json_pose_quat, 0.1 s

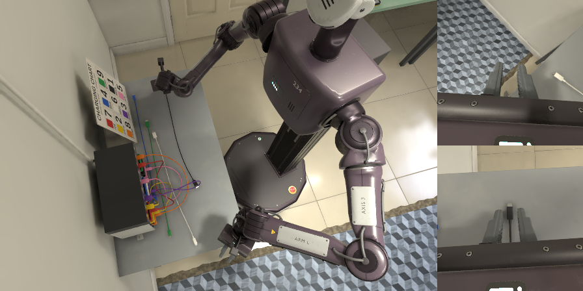R 373 -460 49, -10 -50 -86, -98 19 0, 21. L 492 318 120, 51 29 -81, 48 -88 -1, 21. Base. Camera 566 312 1255, -21 -30 -93, -88 48 4
{"right": {"position": [0.373, -0.460, 0.049], "rotation": [0.203, 0.613, -0.745, 0.168], "gripper": 0.021}, "left": {"position": [0.492, 0.318, 0.120], "rotation": [0.079, -0.922, -0.234, -0.299], "gripper": 0.021}, "base": [0.000, 0.000, 0.000]}

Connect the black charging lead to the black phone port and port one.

{"right": {"position": [0.374, -0.460, 0.043], "rotation": [0.246, 0.598, -0.737, 0.196]}, "left": {"position": [0.492, 0.317, 0.120], "rotation": [0.078, -0.922, -0.234, -0.298]}}
